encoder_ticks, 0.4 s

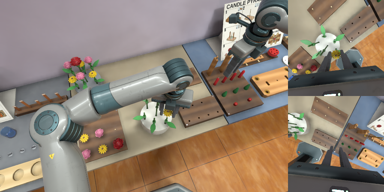R joints 122 51 -110 99 -70 93 26, 591 -343 247, 1 0 -100, 31 -95 0, 26. L joints 96 8 -84 98 97 -96 60, 532 -66 161, 0 0 -100, -50 -86 0, 38. Torso joints 596. Base. Camera 298 90 793, 47 -12 -88, -29 -96 -2
3441,2631,798,3170,1250,3102,2346,26,3144,2144,1093,3160,3154,957,2729,38,596,0,0,2048

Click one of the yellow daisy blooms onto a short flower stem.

3441,2632,798,3169,1250,3102,2346,26,3141,2146,1091,3168,3151,960,2734,30,596,0,0,2048
